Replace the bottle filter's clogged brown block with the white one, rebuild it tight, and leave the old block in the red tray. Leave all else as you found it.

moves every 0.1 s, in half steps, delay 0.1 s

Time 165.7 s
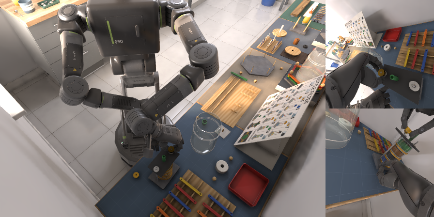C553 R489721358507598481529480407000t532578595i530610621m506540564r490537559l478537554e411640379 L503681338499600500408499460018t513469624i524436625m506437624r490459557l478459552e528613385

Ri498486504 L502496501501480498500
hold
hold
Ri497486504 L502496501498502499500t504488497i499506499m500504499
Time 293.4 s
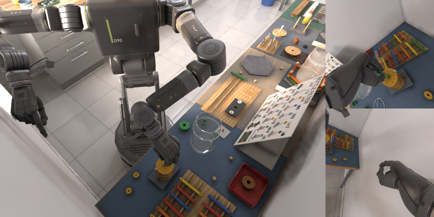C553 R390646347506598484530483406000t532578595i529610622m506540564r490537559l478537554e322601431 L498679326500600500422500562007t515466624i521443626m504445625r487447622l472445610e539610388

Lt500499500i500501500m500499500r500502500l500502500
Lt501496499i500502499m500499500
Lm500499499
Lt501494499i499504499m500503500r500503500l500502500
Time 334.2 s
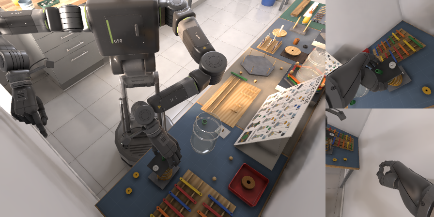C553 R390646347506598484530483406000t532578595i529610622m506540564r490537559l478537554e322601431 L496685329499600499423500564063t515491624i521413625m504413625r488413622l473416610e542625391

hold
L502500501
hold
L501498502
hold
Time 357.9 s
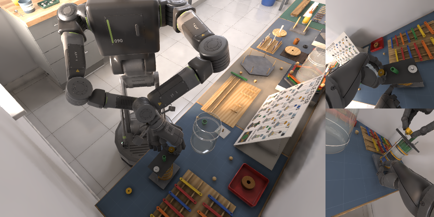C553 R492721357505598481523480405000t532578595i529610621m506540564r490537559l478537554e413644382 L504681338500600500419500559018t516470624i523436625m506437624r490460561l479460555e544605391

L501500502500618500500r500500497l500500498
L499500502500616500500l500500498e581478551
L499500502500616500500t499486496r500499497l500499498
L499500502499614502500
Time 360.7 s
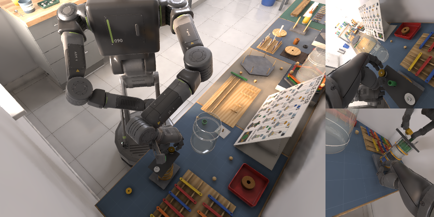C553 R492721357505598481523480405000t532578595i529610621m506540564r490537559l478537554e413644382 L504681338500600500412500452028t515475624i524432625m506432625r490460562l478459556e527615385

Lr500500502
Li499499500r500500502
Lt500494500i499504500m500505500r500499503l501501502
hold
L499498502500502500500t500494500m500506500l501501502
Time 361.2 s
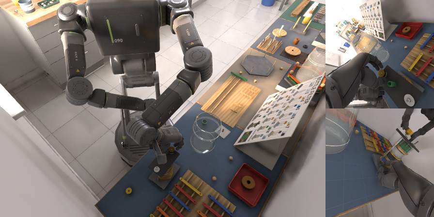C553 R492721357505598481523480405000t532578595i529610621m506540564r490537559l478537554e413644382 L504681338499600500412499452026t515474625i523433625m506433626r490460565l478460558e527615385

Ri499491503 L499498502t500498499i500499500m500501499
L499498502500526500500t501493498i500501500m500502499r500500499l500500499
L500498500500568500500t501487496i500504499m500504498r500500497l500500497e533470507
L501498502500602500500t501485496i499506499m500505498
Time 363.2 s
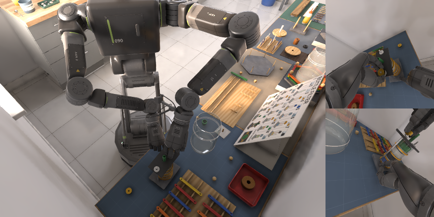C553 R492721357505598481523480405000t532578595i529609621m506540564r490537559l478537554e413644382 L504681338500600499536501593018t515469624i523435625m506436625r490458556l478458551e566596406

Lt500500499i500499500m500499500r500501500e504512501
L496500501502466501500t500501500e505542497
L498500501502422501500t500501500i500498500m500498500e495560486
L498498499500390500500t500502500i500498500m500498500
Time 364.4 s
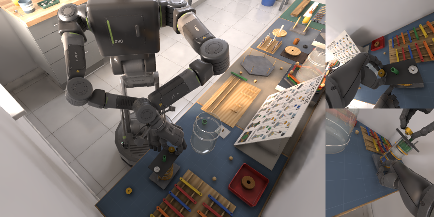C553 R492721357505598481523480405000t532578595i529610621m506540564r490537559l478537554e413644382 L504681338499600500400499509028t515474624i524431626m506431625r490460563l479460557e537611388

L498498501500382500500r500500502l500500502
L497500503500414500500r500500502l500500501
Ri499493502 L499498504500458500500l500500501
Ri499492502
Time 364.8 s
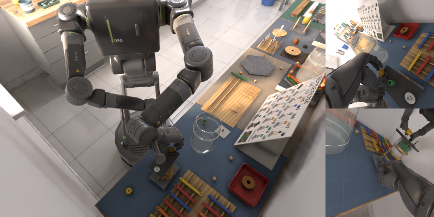C553 R492721357505598481523480405000t532578595i529610622m506540564r490537559l478537554e413644382 L504681338500600500412500452029t515475624i524431626m506431625r490460566l479461559e527615385

Lt500501501
hold
Lt500497500i500505500m500504500
Lt500494500i500506500m500505500
L498498499500502500500i500506500m500505500
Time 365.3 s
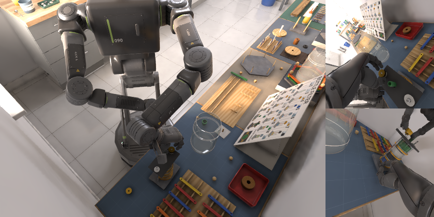C553 R492721357505598481523480405000t532578595i529610621m506540564r490537559l478537554e413644382 L504681338500600499412499452025t515474625i524434626m506433625r490460566l479461559e527615385

Lt500498500i500501500m500500499
Ri498492503 L499498502500516500500t501494498i499502499m500501499r500500499l500500499
L501500502500556500500t501488496i499505498m500504498r500500497l500500497e526478503
L501500502500594500500t502484495i499508497m500506498l501500497
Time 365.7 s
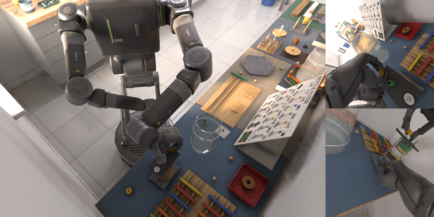C553 R492721357505598481523480405000t532578595i529610621m506540564r490537559l478537554e413644382 L504681338499600500409499459021t515472624i524435625m506435624r490460565l479461559e529613386

L501498502500614500500r500500497
L501498502500616500500t501485495i499509497m500505498r500500497l501499498e567460520
L500498500500618500500t500485496l500500498
Ri499491503 L499498502500618500500r500500497l500500498
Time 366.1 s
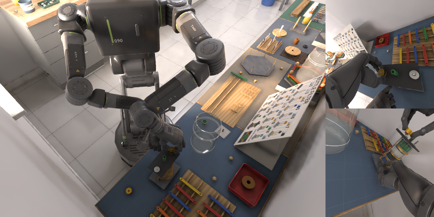C553 R492721357505598481523480405000t532578595i528611621m506540564r490537559l478537554e413644382 L504681338500600500406500534018t516470624i524436625m506437624r490460561l479460556e543605390

L499498502500616500500r500500497l500500498e582472543
Ri499490503 L499498502500616500500
L498498501500616500500r500499498l500499498e577482552
L497498503500614500500
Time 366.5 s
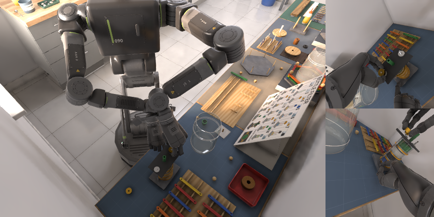C553 R492721357505598481523480405000t532578595i529610621m506540564r490537559l478537554e413644382 L504681338500600500460500592018t515470624i524436625m506437624r491460559l479460553e559601399

L497498503499610502500e554484546
L497500503499602502500m500506498r499499499l500499499e534472534
L498498501499568502500
L498498499499530502500
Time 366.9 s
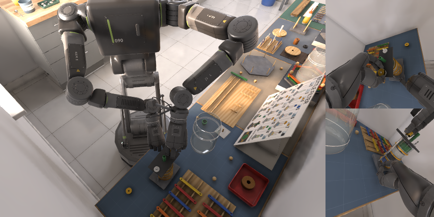C553 R492721357505598481523480405000t532578595i528610621m506540564r490537559l478537554e413644382 L504681338500600500531500595018t515469624i524435625m506436624r490459557l478459552e566596406

Lt501487496r500499499
hold
hold
Lt500493498i499506499m500504499
L496498501500490500500t500499500i500501500m500501500e501514498
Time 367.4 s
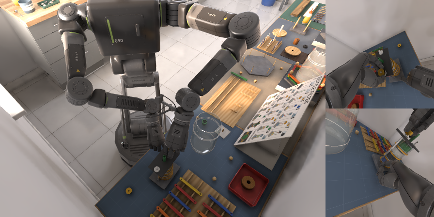C553 R492721357505598481523480405000t532578595i528610621m506540564r490537559l478537554e413644382 L504681338500600499537501593018t515469624i524435625m506436624r490458556l478458551e566596406

Ri500492502 L496500501502452501500t500501500i500499500m500499500e502546494
L498500501502410501500t500501500i500498500m500498500
L498498501500386500500t501502500i500497500m500498500
Ri499491503 L498496499498380499500m500499500
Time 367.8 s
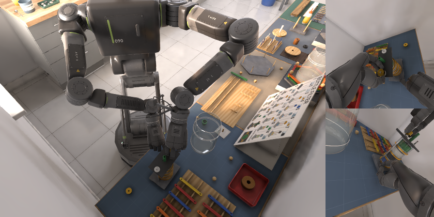C553 R492721357505598481523480405000t532578595i529610621m506540564r490537559l478537554e413644382 L504681338499600500499500600022t514471624i524433625m506433625r490458556l478458551e564604403

L499498498499378498500i500498500m500499500e419520441
L498498499501378498500t500502500i500500499r500501502l500501501
L498496499501378498500t500502500i499500500m500499500l500501504e406514448
L499498502500378500500t500502500r500503503
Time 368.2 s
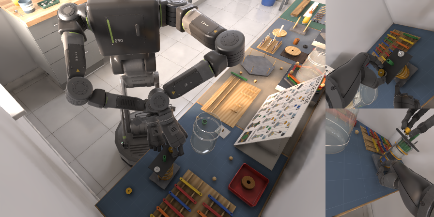C553 R492721357505598481523480405000t532578595i529610621m506540564r490537559l478537554e413644382 L504681338499600500427499568026t515473624i524432625m506432625r490459557l478459552e548608392

L498496501501378498500i500499500m500499500r500501506e412526464
L497498503501378498500l500500502e415520471
Ri499491504 L498498501501382498500e419516476
L498498501500388500500r500500502l500500502
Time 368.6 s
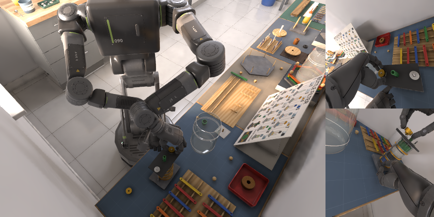C553 R492721357505598481523480405000t532578595i529610621m506540564r490537559l478537554e413644382 L504681338500600500400500492028t515475624i524431625m506431625r490460563l478460556e532612386

L497498503500428500500r500500502
Ri499492503
L501498502500496500500t500501500l501500501
Ri499493502 Lr500500501l501501502
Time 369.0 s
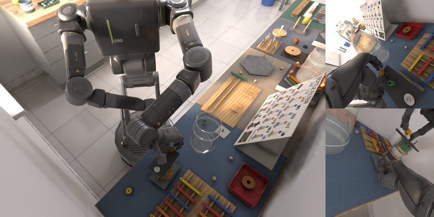C553 R492721357505598481523480405000t532578595i529610622m506540564r490537559l478537554e413644382 L504681338500600500413500451029t515475624i524431625m506431625r490460565l478460558e527615385

Ll500501501
Lt501496500i500503500m500504500l500501501
Ri499492502 L500498500
L500498500500502500500t500496500m500504500
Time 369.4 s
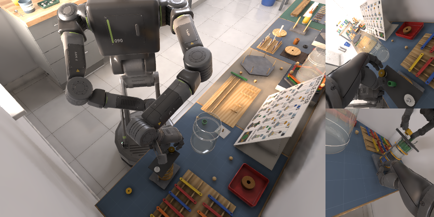C553 R492721357505598481523480405000t532578595i529610621m506540564r490537559l478537554e413644382 L504681338500600500413499451026t515474624i524432625m506433625r490460566l478461559e527615385

Lt500501500i500503500m500503500
L501498502500526500500i500503500e512486501
Ri499491503 L501498502500568500500
L501498502500604500500t501494499i499500500
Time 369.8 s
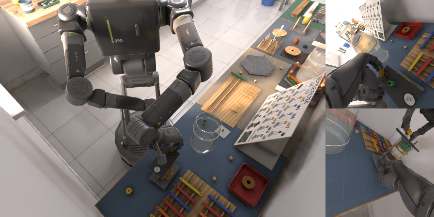C553 R492721357505598481523480405000t532578595i529610621m506540564r490537559l478537554e413644382 L504681338499600500407499462023t515474624i524436625m506437625r490460566l478461559e530612386

L499498502500616500500t501487497i499502499m500504498r500500498l501500498e564462517
L499498502498616499500t502481495i499505498m500507497r500500497
L501498502498618499500l501499497e576464531
L501496502500618500500t500485496i499506499r500500497
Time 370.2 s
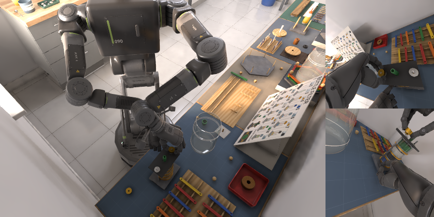C553 R492721357505598481523480405000t532578595i529610621m506540564r490537559l478537554e413644382 L504681338500600500408500539018t517470624i523436624m506438624r490460564l479461557e544605391

L501498502500618500500r500500497l501500498e581474545
L499498502500616500500t499486496r500500497l500500498
L499498502500616500500i499507498r500500497l500500498e576484554
L499498502500612500500
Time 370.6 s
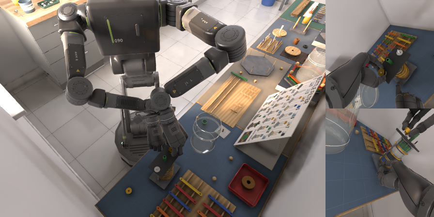C553 R492721357505598481523480405000t532578595i529610621m506540564r490537559l478537554e413644382 L504681338500600500465500594018t517469624i523435625m506437625r490460561l479460555e560601400

L499498502499608502500t498487496m500508497r500499497l500499498e550480545
L498500501499594502500e526470528
L498498501499556502500
L498498499499522502500r500499499l500499498
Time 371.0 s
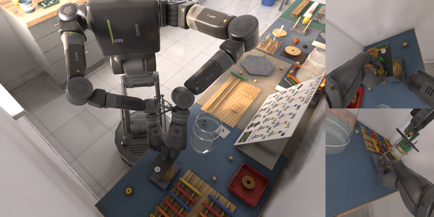C553 R492721357505598481523480405000t532578595i529610621m506540564r490537559l478537554e413644382 L504681338500600499534500594018t516469624i523435625m506437625r490460558l479459552e566596406

hold
Ri498492503
Lr499499499
Lt500494499i500503499m500504499
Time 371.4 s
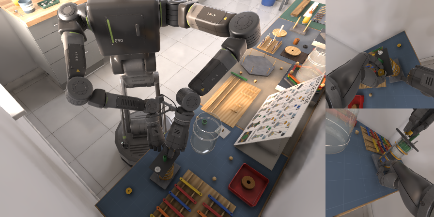C553 R492721357505598481523480405000t532578595i529610621m506540564r490537559l478537554e413644382 L504681338500600499538501592018t515469624i523435625m506437625r490458556l478458551e566596407

L498498501502496501500t500501500i500499500m500500501r500501500
L498500501502470501500m500499500r501501501e506536500
L498500501502428501500t500502500i500498500m500499500e497556489
Ri499492503 L500500500500398500500t500502500i500498500m500498499
L499498498500384500500t500503500i500498500m500499499
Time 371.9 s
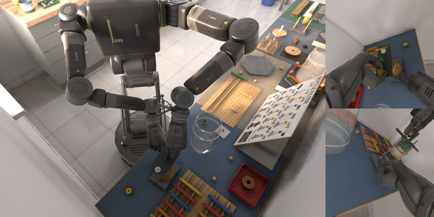C553 R492721357505598481523480405000t532578595i528610621m506540564r490537559l478537554e413644382 L504681339500600500491500600024t515472624i524432625m506433625r491459557l478458551e565603405

L497496497500384500500i500498500m500499499
L499498498500384500500i500499500l500500501e418516442
L500498500501382498500t500502500i500501500m500498500r499501502l500502504
L500498500501384498500i500501500r499499505l500501503e410514451
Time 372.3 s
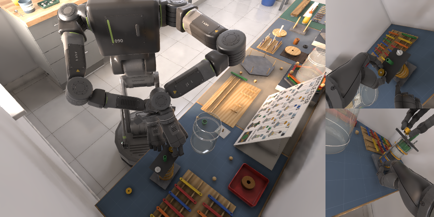C553 R492721357505598481523480405000t532578595i529610622m506540564r490537559l478537554e413644382 L504681338499600500430499572027t515474624i524431625m506432625r491460558l478459552e552607394

L498498499501382498500r499500505l501502505
L498496499499384498500i500499500r500500503l500500503e420526468
Ri499492502 L498498501500384500500r500500502l500500503e421518472
L498498501500386500500r500500502l500500502e423510477
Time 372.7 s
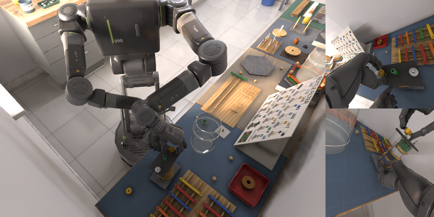C553 R492721357505598481523480405000t532578595i529610622m506540564r490537559l478537554e413644382 L504681338499600500400499500029t515475624i524431625m506431625r490460563l478460557e536611387

L498498501501414498500r500500502
L497498503501458498500r500500502l500500501
L499498504500488500500r500500502l500500501
hold
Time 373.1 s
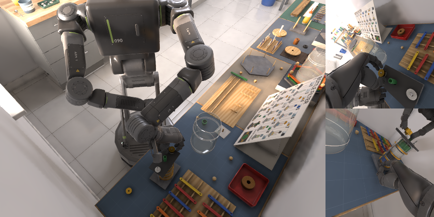C553 R492721357505598481523480405000t532578595i529610621m506540564r490537559l478537554e413644382 L504681338500600500408500462029t515475624i524431625m506431625r490460565l478460558e529613386

hold
Lt500498500i500503500m500503500l501501501
L500498500500502500500t500496500i500504500m500504500
Ri499492503 Li500504500m500504500
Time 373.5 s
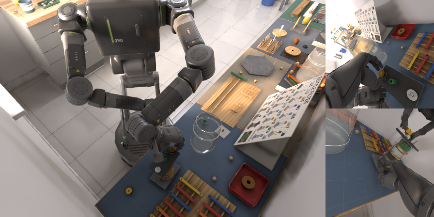C553 R492721357505598481523480405000t532578595i529610621m506540564r490537559l478537554e413644382 L504681338500600500407500462025t515474624i524433625m506433625r490460566l479461559e529613386

L499498502500510500500t500501500i500504500m500504500
L499498502500542500500t500497500i500501500m500501500
L499500502500580500500t501491498i500503499m500502499r500500497l500500498
L499500502500602500500t501484496i499505498m500504498e554462515
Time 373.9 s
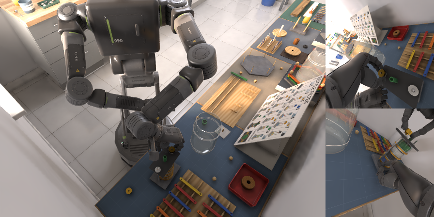C553 R492721357505598481523480405000t532578595i529610621m506540564r490537559l478537554e413644382 L504681338500600500401500489021t515472624i524436625m506436625r490460566l479461559e533611387

L499498502500606500500t501485495r500500497l501500497
L501498502500606500500t500485496i499508498m500507498r500500497l501499497
Ri498491503 L501498502500604500500r500500497
L502498501500606500500r500500497l500500498e576474539
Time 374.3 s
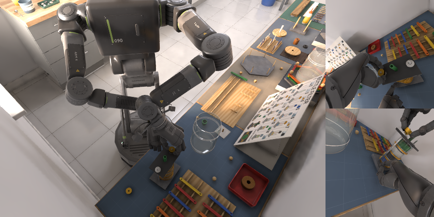C553 R492721357505598481523480405000t532578595i529610621m506540564r490537559l478537554e413644382 L504681338500600500419500558018t516470624i524436625m507437625r490460561l479460556e546605392

L499498502500606500500r500500497l500500498
L499498502500606500500l500500498e576480550
L499498502499606502500r500499497l500499498
L498500501499608502500e563486550
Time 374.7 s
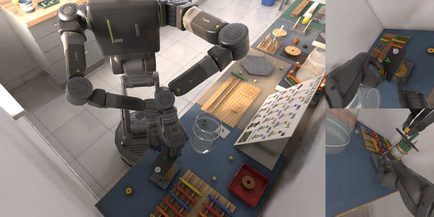C553 R492721357505598481523480405000t532578595i529610621m506540564r490537559l478537554e413644382 L504681338500600500478500598018t516470624i524436625m507437625r490460559l479460553e561601401

L498500501499600502500
L498498501498566501500r499499499l500499499
hold
Ri499491503 L498498501500504500500
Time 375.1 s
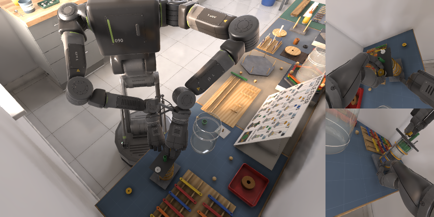C553 R493721357505598481523480405000t532578595i528610621m506540564r490537559l478537554e413644382 L504681338500600499525501597018t516469624i524436625m507437625r490458557l478459552e567599406

Lr500499499l500499499
hold
Lt500493498i499504499m500504499
Lt500499500i500500501m500501500r500501501l500501501
L498498501500478500500t500501500i500499500m500499500
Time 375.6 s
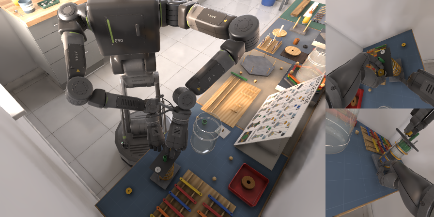C553 R492721357505598481523480405000t532578595i529610621m506540564r490537559l478537554e413644382 L504681338500600499525501597019t516470624i524436625m507436625r490458556l478458551e567599406

L498500501500438500500t500502500i500498500m500498500e475510477
L498500501500408500500i500498499m500498499
L498498499500396500500t500503500i500498500m500498500e442514453
L498498501500394500500i500498500m500498500
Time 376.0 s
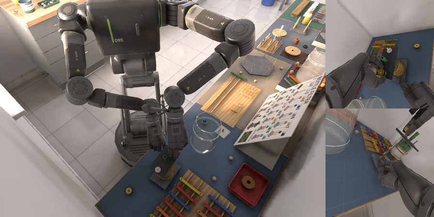C553 R492721357505598481523480405000t532578595i529610621m506540564r490537559l478537554e413643382 L504682338499600500473500596024t515472624i524433625m507433625r490459557l478459552e560601400

L498496501501392498500t500502500m500498500r500500502l501500501e424510450
L498496501501394498500t500502500r500501504l500500503
L498496499501394498500l500500503
L498498501500392500500i500499500l501502505e425528465
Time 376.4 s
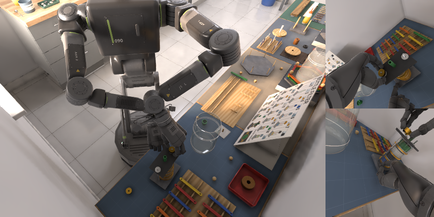C553 R492721357505598481523480405000t532578595i529610621m506540564r490537559l478537554e413644382 L504681338499600500410500544028t515475624i524432625m507432625r490460561l478459555e545605391

L498498501500394500500r500500502
Ri498491503 L498498501501396498500r500500502
L498500501501396498500m500499500r500500502l500500502
L498498501500418500500r500500502e450522486
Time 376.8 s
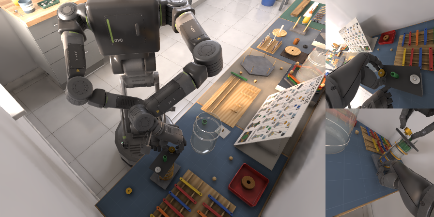C553 R492721357505598481523480405000t532578595i529610621m506540564r490537559l478537554e413643382 L504681338500600500402500482029t515475624i524431625m507431625r490460563l479461558e532612386

L499498502500456500500r500500502
Lr500500502
Lr500500502
hold
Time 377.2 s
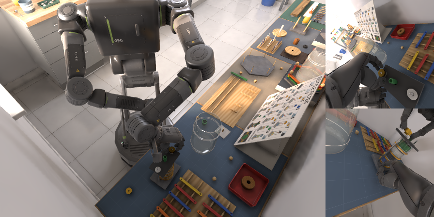C553 R492721357505598481523480405000t532578595i529610621m506540564r490537559l478537554e413644382 L504681338500600500407500463029t515475624i524431625m507431625r490460565l478461559e529613386

Lt500498500i500503500m500502500
Lt500496500i500505500m500504500
Li500505500
L500498500500502500500t500496500i500504500m500504500
L500498500500508500500t500499500i499501500m499500500
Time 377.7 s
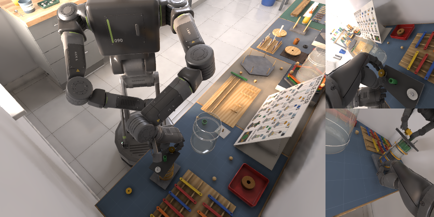C553 R492721357505598481523480405000t532578595i529610621m506540564r490537559l478537554e413644382 L504681338500600500407500464023t515473624i524435625m507434625r490460566l478461559e529613386

L500498500500542500500t500493498i499503499m499502499r500500498l501500499
L499498502500578500500t501486496i499506498m499504498r500500497l501500497
L499498502500600500500t501490497i499504498m500503498
L501498502500604500500t500489497i499505498m500503499r500500497e565462522
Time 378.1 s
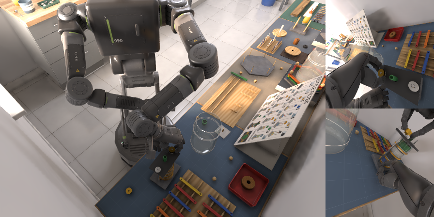C553 R492721357505598481523480405000t532578595i529610621m506540564r490537559l478537554e413644382 L504681338500600500400500499019t516471624i524437625m506436624r490460564l479461557e536609388

L501498502500606500500t500488497i499506498m500503499r500500497l501500498
L501496502500606500500t500487496i499507498m500504499l501499498
L499498502500604500500r500500497l500499498e578478540
L499498502500606500500t500485496i499509498m500506499l500500498
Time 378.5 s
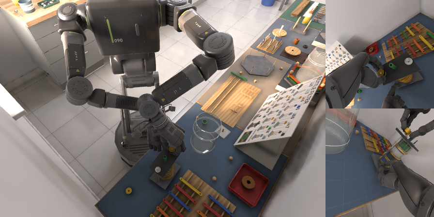C553 R492721357505598481523480405000t532578595i529610621m506540564r490537559l478537554e413644382 L504681338500600500424500565018t516470624i523436625m506436624r490460561l479460555e550604394

L499498502500604500500r500499497l500500498e572480547
L499498502500606500500t500486496m500506498l500499498
L499498502499606502500r500499498l500499498
L499498502499600502500e547484542
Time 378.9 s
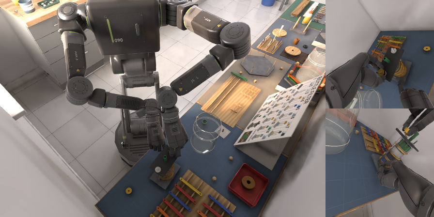C553 R492721357505598481523480405000t532578595i529610621m506540564r490537559l478537554e414643382 L504681338500600500495500600018t516470624i524436625m506437624r490459558l479459552e563601403

L499498502498566501500r500499499l500499499
L498498499498528501500
hold
Lt499489497i499508498m500505498r499499499
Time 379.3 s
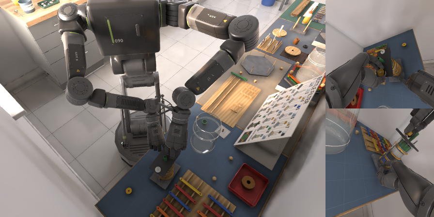C553 R492721357505598481523480405000t532578595i528610621m506540564r490537559l478537554e413644382 L504681338500600499525501597018t516470624i524437625m506437624r490458557l478458551e566599406

Lt499491498i499506498m500503499
Ri499492503 Lt500496499i499503499m500502499
L499498502t501500500i499500500m500501500r501501501
L499498502502478499500t501500500i500499500m500499500
